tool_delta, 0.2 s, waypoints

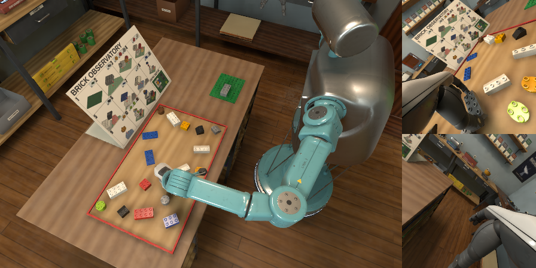R 358 684 1180, 0 100 0, -83 0 55, 96, tips 15 -12 123, 21 106 124, 4 106 125. L -111 845 352, 0 100 0, 70 0 -71, 38, tips 15 -10 124, 15 -83 125, 6 -43 65. Base. Camera 888, 1 83 55, 100 -1 0

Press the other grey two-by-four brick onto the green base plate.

R500500500 L518491478500500505485t501480498i502520498m500500499
